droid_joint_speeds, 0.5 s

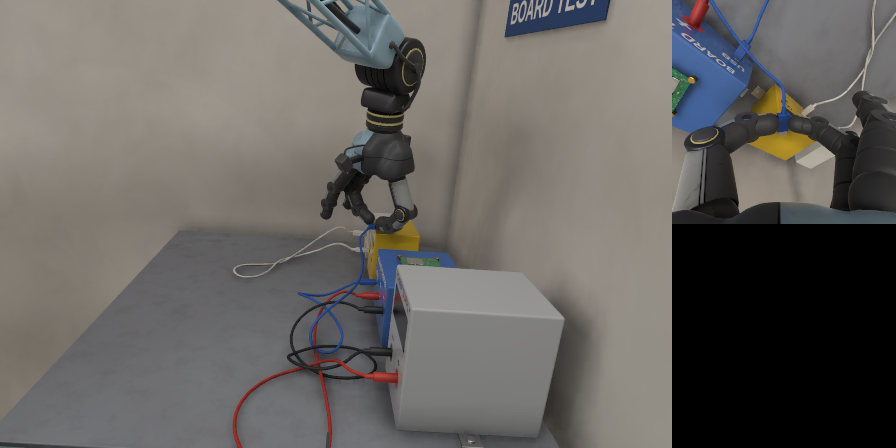R joints 30 81 55 57 -55 57 -84, 964 -69 120, 12 15 -98, -17 98 13, 9, tips 0 -18 158, 30 94 176, 0 14 161, -30 98 175. Torso joints 683. Camera 413 -744 378, 55 79 -29, 83 -55 7

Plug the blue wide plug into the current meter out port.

[-0.02, 0.02, 0.00, -0.06, 0.00, 0.03, -0.08, 1.00, 0.000, 0.000, 0.000, 0.000, 0.000, 0.000, 0.000, 0.000, 0.000, 0.000, 0.000, 0.000, 0.000]
